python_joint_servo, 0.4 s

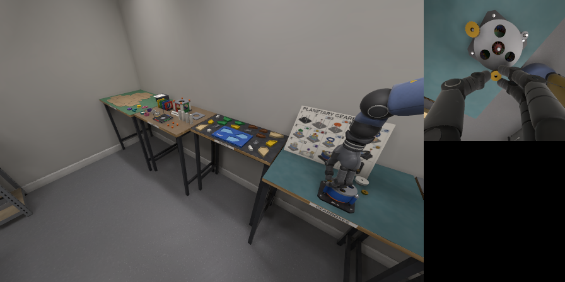R joints -6 124 -16 123 -54 17 -36, 495 -623 97, 0 1 -100, -95 31 1, 12, tips 0 -18 176, 15 16 178, -15 17 178. Torso joints 580. Base. Camera 141 -24 615, 82 -15 -56, -18 -98 -1
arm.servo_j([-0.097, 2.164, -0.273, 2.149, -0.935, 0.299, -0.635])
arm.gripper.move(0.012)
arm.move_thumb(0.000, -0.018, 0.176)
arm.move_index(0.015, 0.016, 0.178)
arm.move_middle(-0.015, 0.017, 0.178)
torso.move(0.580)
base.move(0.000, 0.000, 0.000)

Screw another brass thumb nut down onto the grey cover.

arm.servo_j([-0.070, 2.106, -0.242, 2.145, -1.021, 0.284, 0.127])
arm.gripper.move(0.000)
arm.move_thumb(0.000, -0.008, 0.173)
arm.move_index(0.015, 0.011, 0.176)
arm.move_middle(-0.015, 0.010, 0.176)
torso.move(0.579)
